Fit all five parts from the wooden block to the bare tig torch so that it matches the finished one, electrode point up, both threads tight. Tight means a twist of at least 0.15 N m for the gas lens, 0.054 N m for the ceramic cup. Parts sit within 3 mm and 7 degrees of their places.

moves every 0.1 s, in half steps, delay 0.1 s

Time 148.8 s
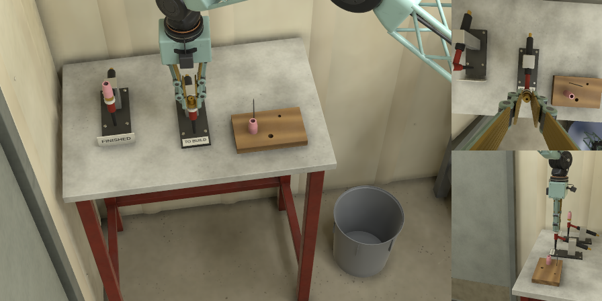C552 R464857568500600500600500499022e550713515

R500500500500580500500
R500500500500580500500
R500500500500580500500
R500500500500578500500
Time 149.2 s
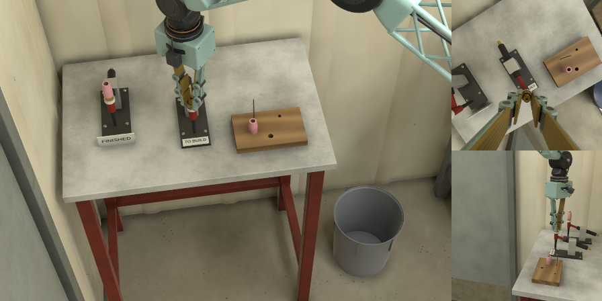C552 R464857568500600500582500443022e550713515

R500500500500578500500
R502500501500580500500
R502500501500580500500
R500500500500578500500
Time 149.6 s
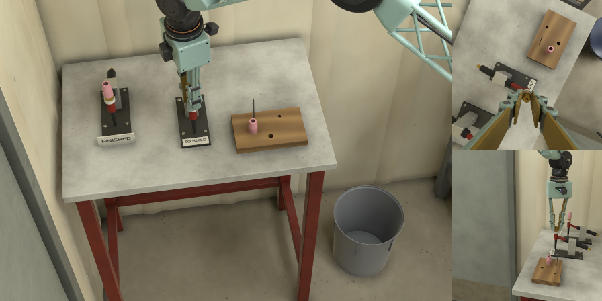C552 R464857569500600500535500406022e550713515

R500500500500580500500
R500500500500580500500
R500500500500580500500
R500500500500578500500
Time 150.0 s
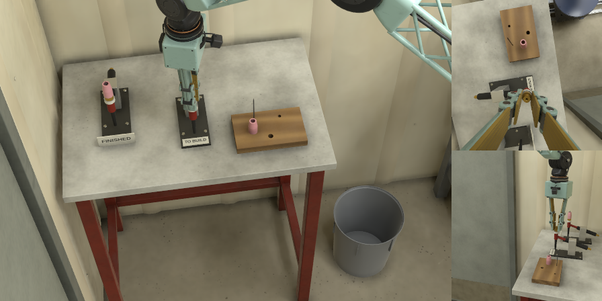C552 R464857569500600500476500403022e550713515

R500500500500578500500
R500500500500580500500
R500500500500580500500
R500500500500580500500
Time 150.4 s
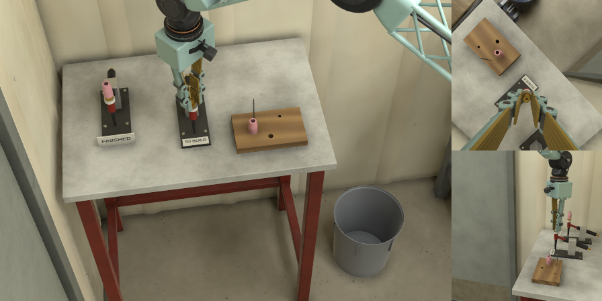C552 R464857569500600500425500433022e550713515

R500500500500578500500
R500500500500578500500
R500500500500580500500
R500500500500580500500
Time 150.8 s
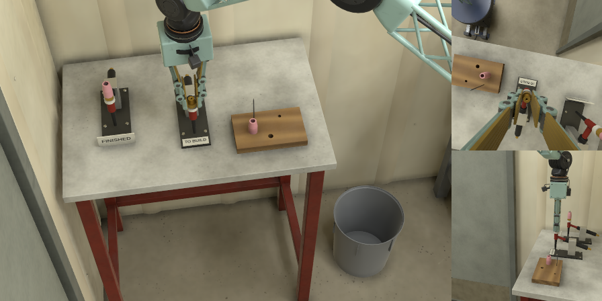C552 R464858569500600500401500488022e550713515

R500500500500578500500
R500500500500578500500
R500500500500580500500
R500500500500580500500
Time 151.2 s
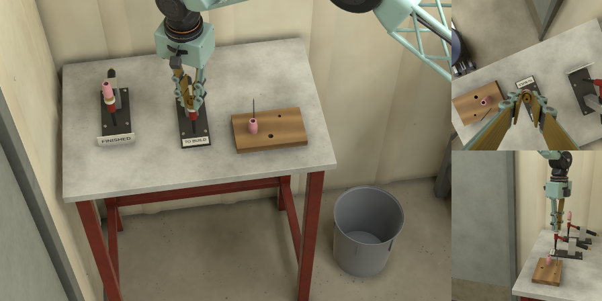C552 R464858569500600500411500546022e550713515

R500500500500580500500
R500500500500578500500
R500500500500578500500
R500500500500580500500
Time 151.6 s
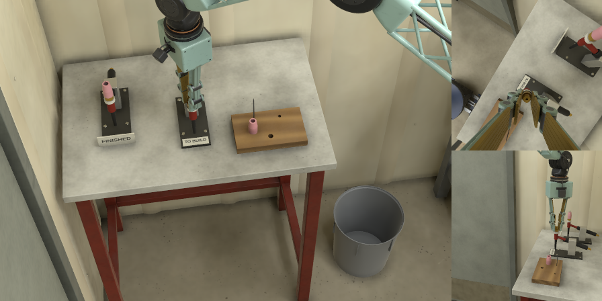C552 R464858569500600500453500588022e550713515

R500500500500580500500
R500500500500580500500
R500500500500578500500
R500500500500558500500
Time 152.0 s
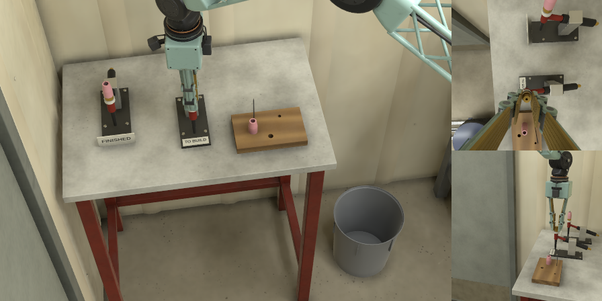C552 R464858569500600500512500599022e550714515

R500500500500526500500
hold
hold
R500500500500500500510
hold
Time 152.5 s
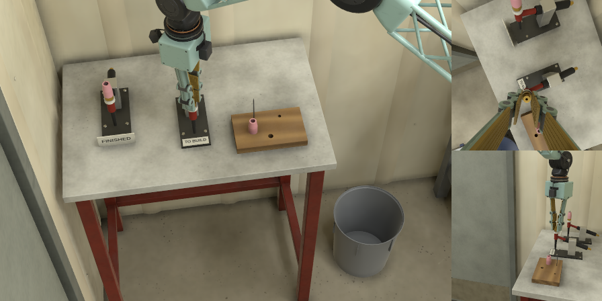C552 R464858569500600500537500593022e550713515

hold
hold
R500500500500492500500
R500500500500462500500
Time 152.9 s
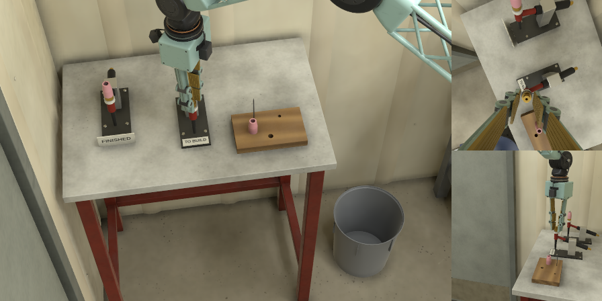C552 R464858569500600500537500593032e550713515

R500500500500434500500
R500500500500422500500
R500500500500420500500
R500500500500418500500
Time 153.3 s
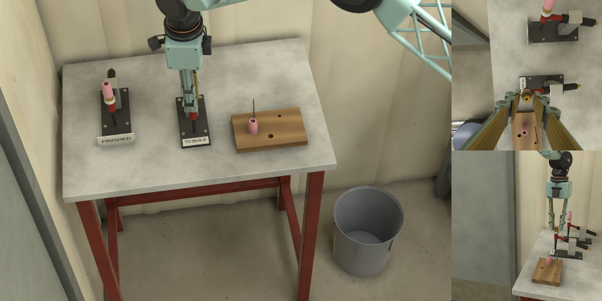C552 R464858569500600500497500600032e550713515

R500500500500420500500
R500500500500420500500
R500500500500420500500
R500500500500420500500
